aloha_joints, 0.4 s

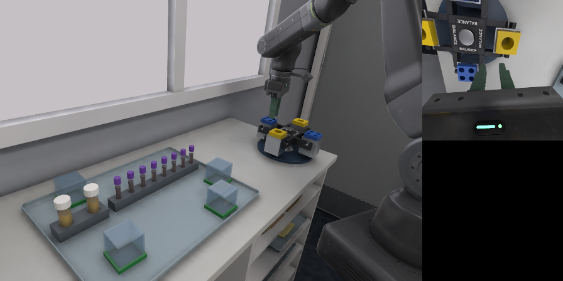R joints -4 40 81 0 58 -32, 588 -34 970, 0 0 -100, -58 81 -1, 24. Torso joints 484. Base. Camera -130 561 1264, 81 -41 -42, -41 -91 8
[-0.062, 0.706, 1.412, -0.005, 1.020, -0.554, 0.22, 0.484, 0.000, 0.000, 0.000]

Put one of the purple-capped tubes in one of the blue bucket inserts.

[-0.252, 0.687, 1.444, 0.001, 1.008, -0.591, 0.22, 0.484, 0.000, 0.000, 0.000]
